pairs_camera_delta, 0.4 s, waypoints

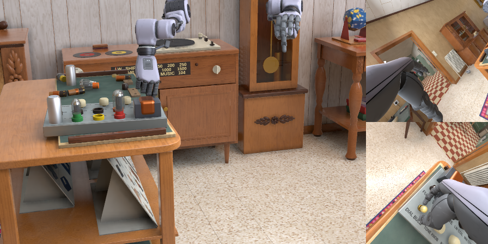R -122 -97 1908, -21 76 62, 28 65 -71, 14, tips 15 26 124, 22 67 125, 5 44 74, -11 40 66, -27 37 60. L 340 -276 1875, -11 95 -30, 29 32 90, 96, tips 15 12 123, 26 -105 124, 5 -106 125, -16 -106 122, -40 -102 103. Base. Camera 573, -2 -95 -31

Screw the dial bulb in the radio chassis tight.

R: position x=+2 y=+1 z=+0 rotation rx=-1.2 ry=-46.6 rz=-14.9 grip=+1 thumb thumb_x=-1 thumb_y=+1 thumb_z=+0 index index_x=+0 index_y=+0 index_z=+0 middle middle_x=+0 middle_y=+0 middle_z=+0 ring ring_x=+0 ring_y=+0 ring_z=-1 little little_x=+0 little_y=+0 little_z=+0 | L: position x=+0 y=+0 z=+0 | base forward=+0 left=+0 turn_left=+0.0
